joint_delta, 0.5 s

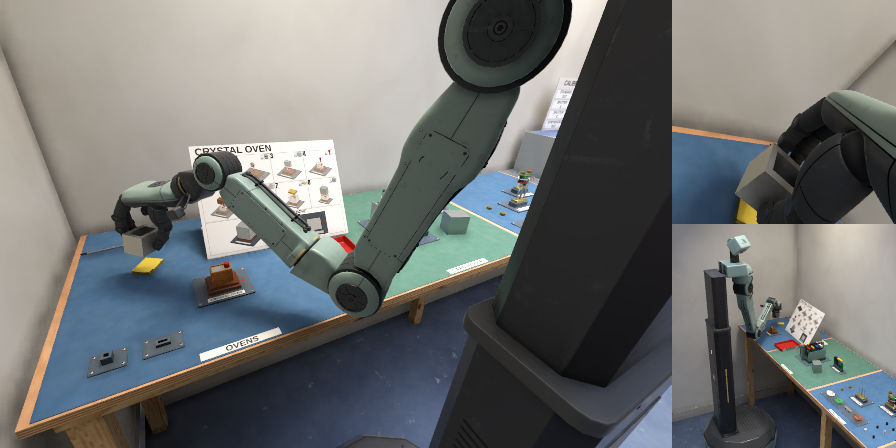R joints -39 12 111 10 -66 -12, 526 433 117, 25 26 -93, 58 73 37, 46, tips 20 18 149, 31 84 150, 8 83 150, -13 52 67. Torso joints 657. Base. Camera -196 345 483, 77 -43 -46, -46 -89 6

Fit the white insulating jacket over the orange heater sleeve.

R407412667204363800485t500511498i500495499m500494498r500500500 B500500500
